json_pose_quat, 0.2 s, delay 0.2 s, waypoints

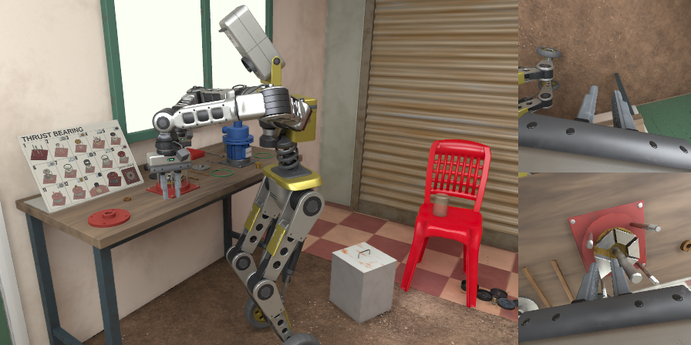R 362 -222 103, 10 6 -99, 85 51 12, 20. L 500 330 182, 0 0 -100, 100 1 0, 24. Base. Camera 709 1414 591, -38 -87 -31, -92 40 0
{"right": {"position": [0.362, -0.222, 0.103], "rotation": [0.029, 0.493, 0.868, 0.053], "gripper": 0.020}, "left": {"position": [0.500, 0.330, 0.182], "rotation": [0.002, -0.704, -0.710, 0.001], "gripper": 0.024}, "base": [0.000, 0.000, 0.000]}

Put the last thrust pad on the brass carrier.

{"right": {"position": [0.362, -0.222, 0.073], "gripper": 0.009}, "left": {"rotation": [0.001, -0.707, -0.707, 0.001]}}
